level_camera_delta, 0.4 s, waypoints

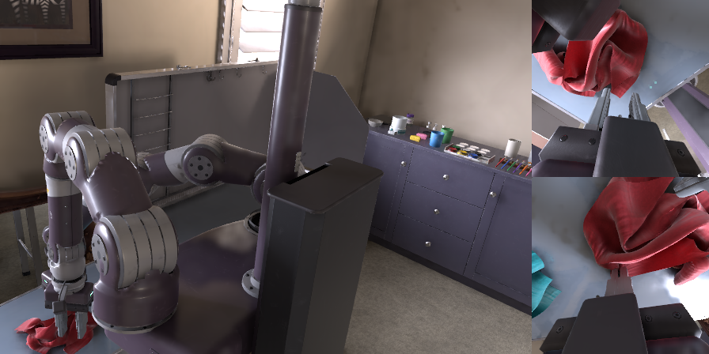R -427 826 999, 2 100 -1, -59 0 -81, 1. L -367 787 879, 1 100 0, 100 -1 -3, 34. Base. Camera 1580, 4 37 93, 99 -11 0

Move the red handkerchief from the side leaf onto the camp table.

R501499501499501499501 L501502501499463500500 B500500500
